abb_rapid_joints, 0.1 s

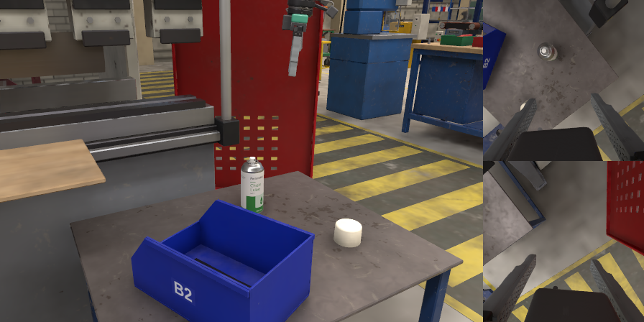R joints -6 42 13 0 -55 6, 400 -154 1002, 0 0 -100, 0 -100 0, 80. L joints 7 35 21 -2 -50 -1, 393 254 975, 9 3 -100, 9 -100 -2, 80. Torso joints 613. Base. Camera 319 1323 1115, 18 -92 -35, -98 -19 0
T_ROB_R: MoveAbsJ [-6.4,42.2,13.1,0.0,-55.3,6.4], vmax, fine, tool0;
T_ROB_R: g_MoveTo 80.0;
T_ROB_L: MoveAbsJ [7.2,34.5,20.8,-1.5,-50.0,-1.1], vmax, fine, tool0;
T_ROB_L: g_MoveTo 80.0;
Set_torso [612.7];
Set_base [0.0,0.0,0.0];

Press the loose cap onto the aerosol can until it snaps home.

T_ROB_R: MoveAbsJ [-6.4,41.7,14.3,0.0,-56.0,6.4], vmax, fine, tool0;
T_ROB_L: MoveAbsJ [10.0,23.8,36.8,-3.1,-50.2,1.1], vmax, fine, tool0;
Set_base [0.0,0.1,0.0];
